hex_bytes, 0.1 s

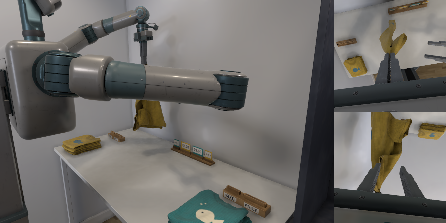R -64 143 1114, -44 29 85, -87 11 -49, 54. L -135 -5 1276, -1 100 0, 63 0 -78, 3. Base. Camera 582, 0 22 98, 100 2 0

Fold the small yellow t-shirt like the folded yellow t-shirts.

7E280181380380084398B7FF8088047F980A842F5A800800800
